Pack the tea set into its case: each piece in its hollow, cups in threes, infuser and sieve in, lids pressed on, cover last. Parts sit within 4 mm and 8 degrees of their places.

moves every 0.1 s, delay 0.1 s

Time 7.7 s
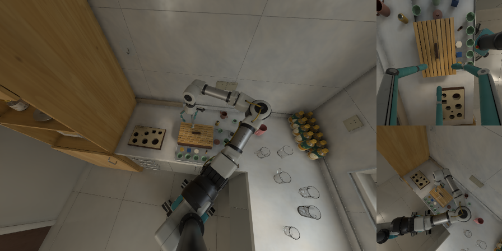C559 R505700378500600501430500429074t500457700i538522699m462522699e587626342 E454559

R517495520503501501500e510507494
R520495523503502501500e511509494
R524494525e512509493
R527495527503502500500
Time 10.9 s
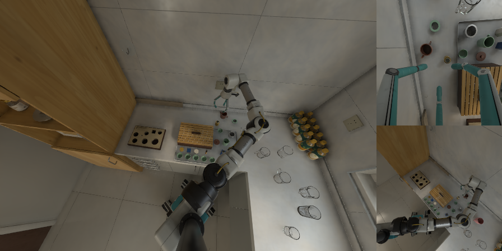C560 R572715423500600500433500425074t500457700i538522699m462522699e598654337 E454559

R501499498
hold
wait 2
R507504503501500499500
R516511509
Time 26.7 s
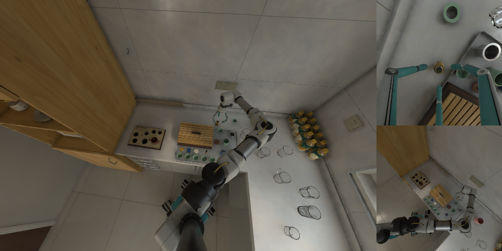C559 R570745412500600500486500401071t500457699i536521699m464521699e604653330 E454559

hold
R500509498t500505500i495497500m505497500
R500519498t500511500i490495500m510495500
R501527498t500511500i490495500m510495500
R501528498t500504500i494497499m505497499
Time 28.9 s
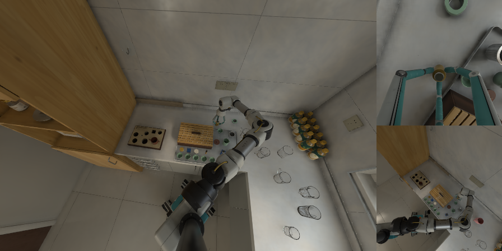C559 R571757412500600500486500401033t500477700i519511700m480512700e602654333 E454559

R497463498t500517495i478487492m521488492e504501496
R492451496t500516495e505502494
R480444494t500513496i482489494m518490494
R468444491t500510497i485491495m514491495
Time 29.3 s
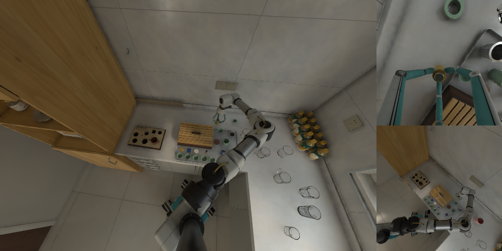C559 R569746412500600500486500401031t500479699i518511699m481511699e604654330 E454559

R453453489
R442465487
R435479486m515492495
R431489485
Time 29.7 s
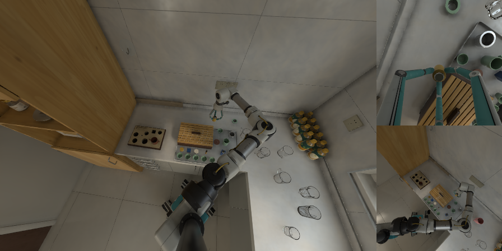C559 R555733409500600500486500401031t500478699i519511699m480511699e602654333 E454559

R429496485
R429498484
R429500484
R429500484
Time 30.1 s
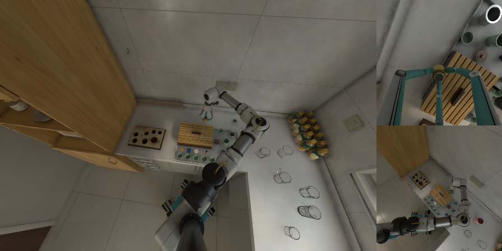C559 R533731404501600500486500401031t500478699i519511699m481511699e594655341 E454559

R428500484
R428500484
R428500484e459504529
R429500484e456502528
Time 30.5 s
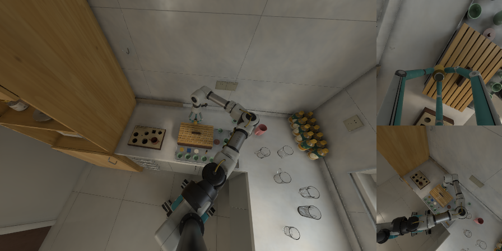C560 R511732400501600500486500401031t500478699i519511699m481511699e582657351 E454559

R429499484e452503527
R429499484e451504525
R429500484e449505523
R428500484e444504522
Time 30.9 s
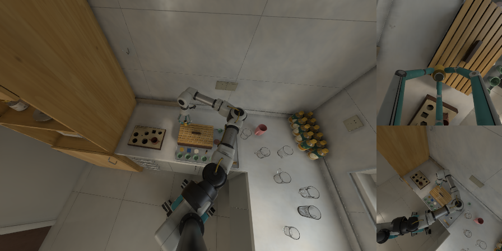C560 R488732396501600500486500401031t500478699i519511699m481511699e567658359 E454559

R428500484
R428500484
R429501484
R429502484
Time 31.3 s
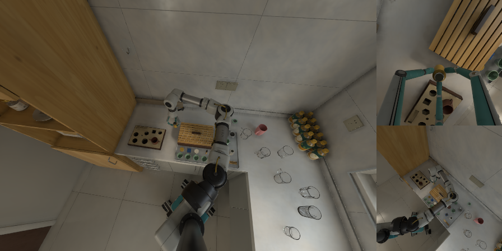C560 R466733391501600500486500401031t500478699i519511699m481511699e548658365 E454559

R430508484
R433514485
R443524487
R455532489
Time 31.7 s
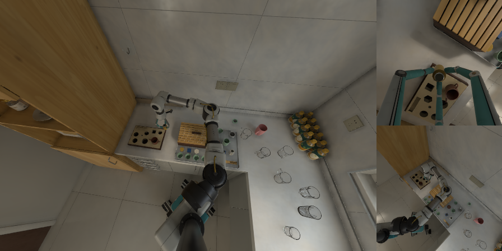C559 R445736387501600500486500401031t500478699i519511699m481511699e529661367 E454559

R471534492
R484529495
R493519497
hold
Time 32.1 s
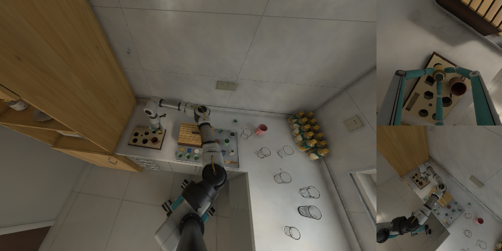C559 R435746385501600500486500401031t500478699i519511699m481511699e522665366 E454559

hold
Rm514490495
hold
hold
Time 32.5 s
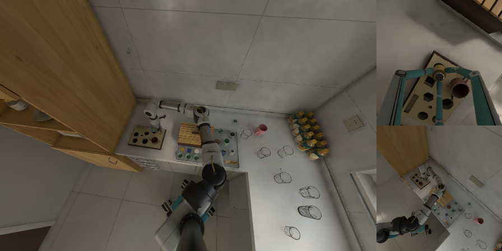C559 R435748385500600500486500401031t500478699i519511699m480511699e522666366 E454559

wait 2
R501499498
Rm515492495
hold
R501498499
hold
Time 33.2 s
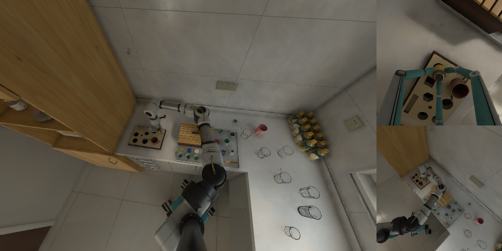C559 R435748385500600500486500401031t500478699i519511699m480511699e522666366 E454559

hold
R501500500
R501502501499500500500
R501504501
R500504500
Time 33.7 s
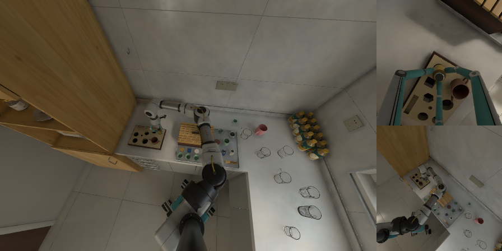C559 R435749385500600499486499401031t500478699i519511699m480511699e522666366 E454559

R500509499
R500513499
R500515499
R500513499
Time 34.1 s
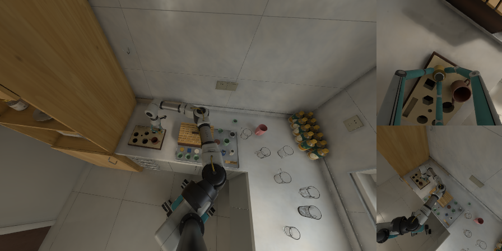C559 R435752385500600499486499401031t500478699i519511699m480511699e521668366 E454559

R500508498
hold
hold
hold
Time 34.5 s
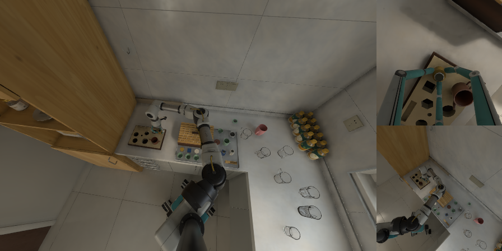C559 R435755385500600499486499401031t500478699i519511699m480511699e521669366 E454559

hold
Rt500505499i492496498m508495498
Rt500501500i500500501m500500501
Rt500499500i501500500m499500500
Rt500498500i501501500m499501500
Rt500498500i501501499m499501499
Rt500497500i502501500m498501500
Rt500493500i507504500m494504500
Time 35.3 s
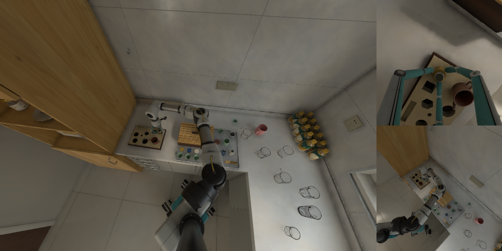C559 R435755385500600499486499401037t500475699i521513700m478513699e521669366 E454559

hold
Rt500495500
Rm498501500
R500494499
R500486499
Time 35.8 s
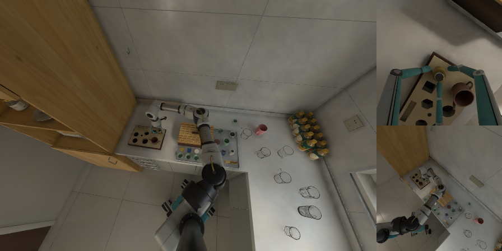C559 R435755385500600499486499401052t500468699i527516700m472516700e521669366 E454559

R500476499
R500468499
R500466498e501483502
R500468498e502485501
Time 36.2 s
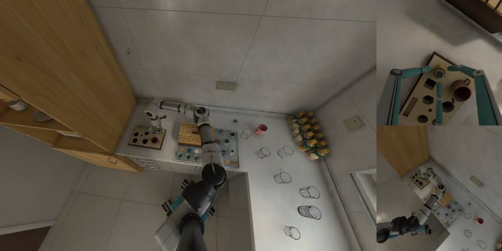C559 R435748385500600499486499401052t500468699i528516700m472516700e522665366 E454559

R501477498
R501485499
R501493499
hold
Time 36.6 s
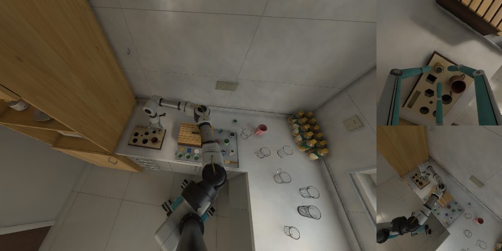C559 R435742386500600499486499401052t500468699i528516700m472516700e522663367 E454559

hold
hold
B501502499
B504510494
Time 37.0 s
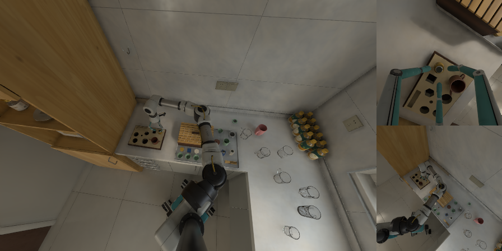C559 R435741385500600499486499401052t500468699i528516700m472516700e522663366 E454559

B508521486
B512532478
B515542472
B518550466
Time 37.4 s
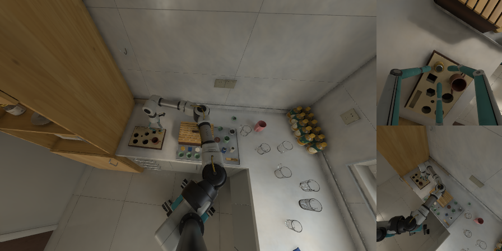C560 R433741383500600499486499401052t500468699i528516700m472516700e518663364 E454559

B521556462
B524560459
B525562457
B525561456
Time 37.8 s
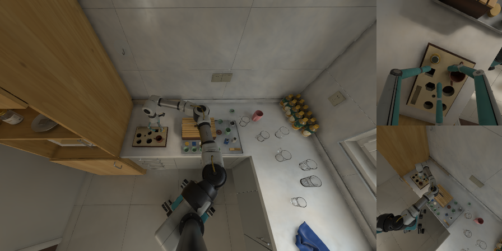C560 R434741384500600499486499401052t500468699i528516700m472516700e520663366 E454559

B524560458
B522557461
B520551464
B517544469
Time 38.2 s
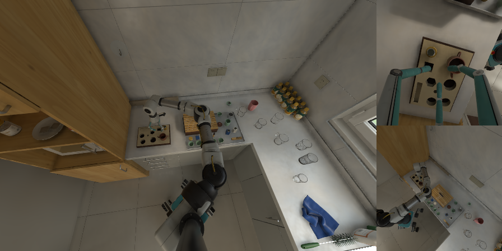C559 R436741386500600499486499401052t500468699i528516700m472516700e523663368 E454559

B513535476
B509525483
B505514490
hold
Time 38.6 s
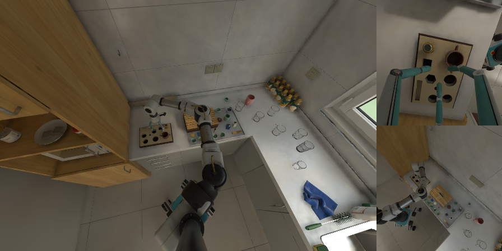C559 R437741387500600499486499401052t500468699i528516700m472516700e525663369 E454559

hold
hold
R500499499
hold
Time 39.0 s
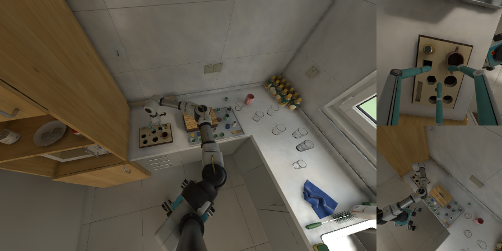C559 R436742386500600499486499401052t500468699i528516700m472516700e523663367 E454559

hold
hold
hold
hold
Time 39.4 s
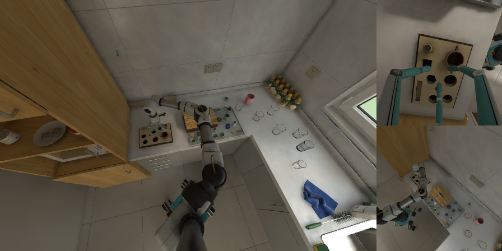C559 R435741385500600499486499401052t500468699i528516700m472516700e522663367 E454559

hold
R508489500t500495500i505502500m496502500
R518480503500501500500t500494500i506503500m494503500
R536477508500503500500t500495500
R552481512500504500500
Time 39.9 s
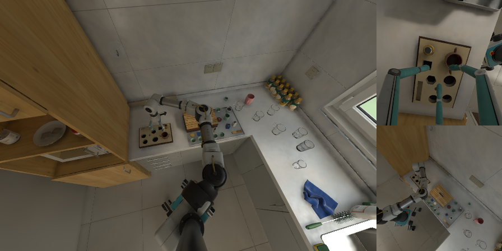C559 R440737387500600499485499401063t500462699i533519700m467519700e527661367 E454559

R563489516500505500500
R569494517500505500500
R571497517500506500500
R571497517500506500500
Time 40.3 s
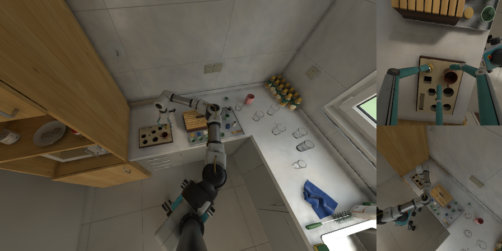C559 R460735392500600499480499402064t500461699i533519700m466519700e545660366 E454559

R571497517500505499500
R571497517500505499500
R571498517500505499500
R571498517500506500500
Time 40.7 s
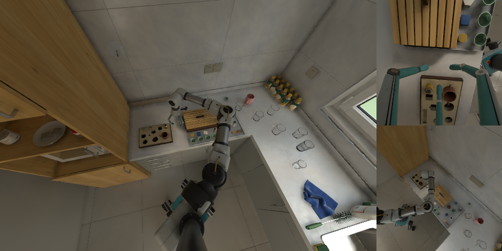C559 R482734398500600499474499403064t500461699i533519700m466519700e563659361 E454559

R571498517500506500500
R571498517500506500500
R571498517500505499500
R571498517500505499500
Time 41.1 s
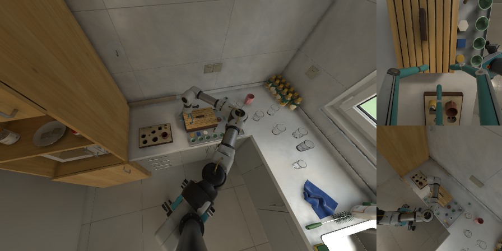C559 R504734404499600499468499405064t500461699i533519700m466519700e578658354 E454559

R571498517500505499500
R571498517501506500500
R571497517501506500500
R571497517501506500500
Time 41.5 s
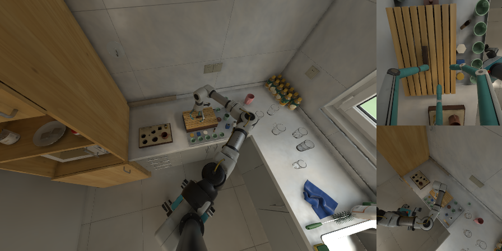C560 R526734410500600499462499407064t500461699i533519700m466519700e589656346 E454559

R571497517500505500500
R571498517500505499500
R571498517500505499500
R571498517501506499500
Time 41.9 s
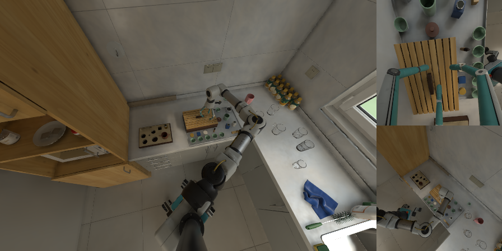C559 R548734416500600499457499410064t500461699i533519700m466519700e596654340 E454559

R571498517501506500500
R571498517501506500500e508502493
R572500517501506500500e505504496
R570502517501505500500e500505501
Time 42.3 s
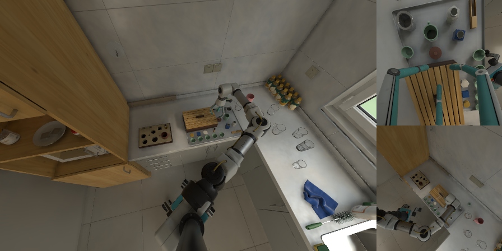C559 R571734422499600500451499413064t500461699i533519700m466519700e599653337 E454559

R568509516501505499500e496504505
R563515514501505499500e491505510
R548522510
R532524506501503499500
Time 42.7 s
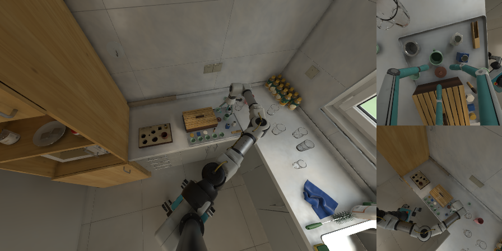C559 R591739427499600500447499415064t500461699i533519700m466519700e598655338 E454559

R516518503
hold
hold
R500500498
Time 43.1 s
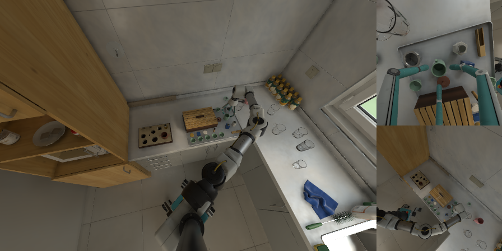C560 R595743429500600500446500416064t500461699i533519700m466519700e597655338 E454559

hold
hold
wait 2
R498498497
R498498496
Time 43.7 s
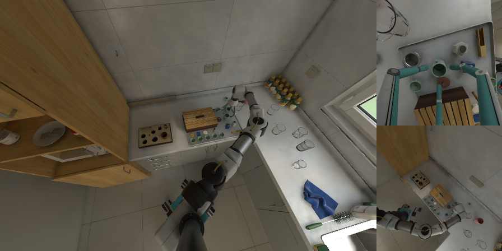C560 R595744429500600500446500416064t500461699i533519700m466519700e597655338 E454559

hold
hold
hold
hold
R499507498t500502500i496498499m504498499
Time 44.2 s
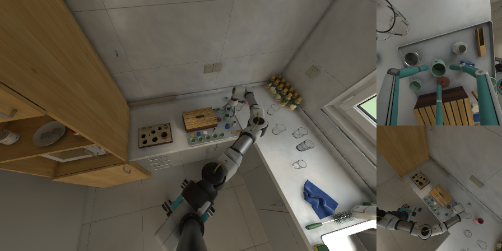C560 R595744428500600500446500416064t500461699i533519700m466519700e597655338 E454559

R500516499t500507499i490494498m510495498
R500523499t500502500i496498500m503498500
R500524499t500498501i503502501m497502501
R499521499
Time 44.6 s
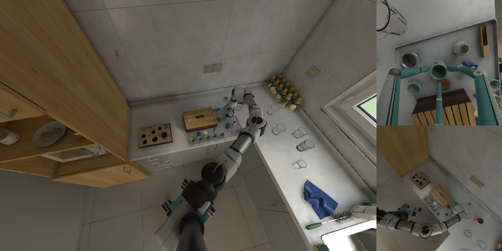C560 R595750428500600500446500416056t500464699i528517699m471517699e596656339 E454559

R500517498500500500500i504502500
R500510498
hold
hold
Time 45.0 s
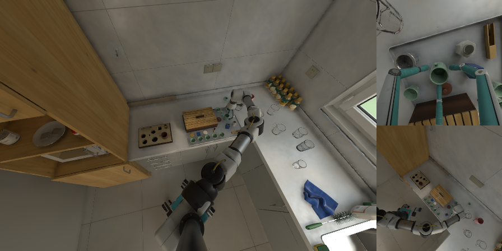C560 R595755429500600500446500416062t500463700i532519699m468519700e594657341 E454559

R499499497
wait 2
Rt500504500i498499500m502498500
Rt500506500i496498500m504497500
Rt500506500m504497500
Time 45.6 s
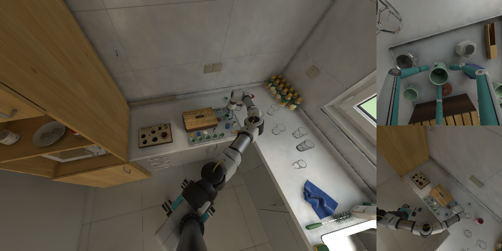C560 R595755429500600500446500416059t500465700i531518699m469518700e594657341 E454559

Rt500506500i496498500m505498500
Rt500506500i496497500m505498500
Rt500506500i496497500m505498500
R499496498t500501499i496497500m500499500
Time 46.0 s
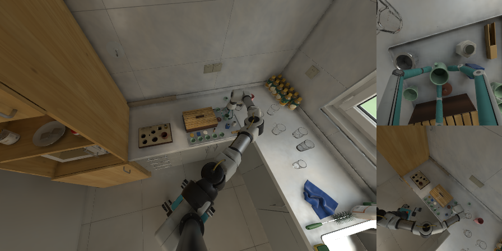C560 R595755429500600500446500416047t500472700i527515700m474516700e594657341 E454559

R499488498t500506498i495497498m505496498
R499477498500499500500t500512496i487493496m514491496
R498463497500493500500t500518495i480489494m522487493
R496452496500486500500t500518495i479488494m523486493
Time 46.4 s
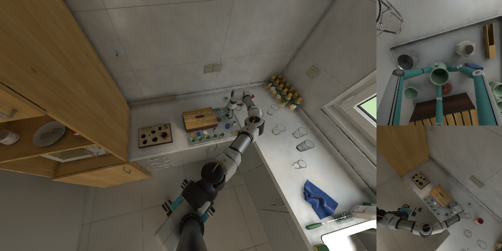C560 R595751429500600500446500416045t500473699i525515699m474516700e596656339 E454559

R491446494500480500500
R484446492500476500500
R474451489500474500500
R465458486499474500500
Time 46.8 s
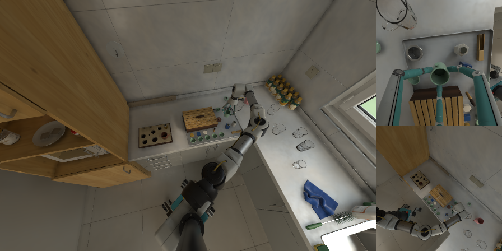C560 R592736427500600501465501406044t500474699i525515699m475516699e599653336 E454559

R456468483499474500500e503501498
R451477481499474500500
R447486480500474500500
R446493479500473500500
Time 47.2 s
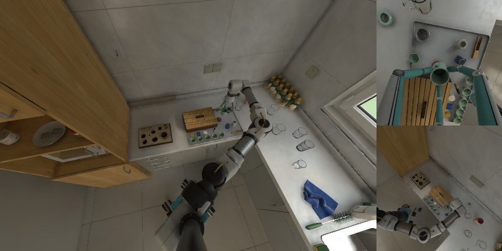C560 R578726423500600500493500400044t500474699i525515699m475516699e600653335 E454559

R445498479500473500500
R445500478499474500500
R444501478499474501500
R444501479499474501500
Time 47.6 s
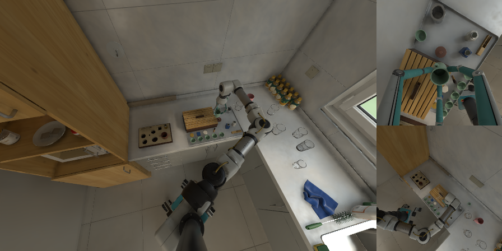C560 R561726417501600500522500402044t500474699i525515699m475516699e599653336 E454559

R445500479500474501500
R445500479500474501500
R445500479500474500500
R445501479500473500500
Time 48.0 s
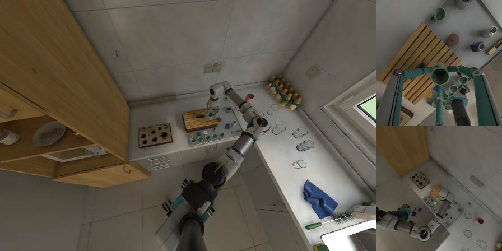C560 R544727411500600500549500413044t500474699i525515699m475516699e597654339 E454559

R445501479500473500500
R445501479499473501500i480487493m523487492
R445500479499474501500
R445500479499474501500
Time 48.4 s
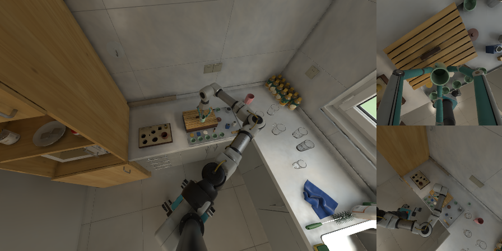C559 R527727405500600500572500431044t500474699i525515699m475516699e591655344 E454559

R445501478500474501500
R445501478500474501500
R445501479500474500500t500516496i478488493m521486493e472503520
R445500479500474500500e469501521
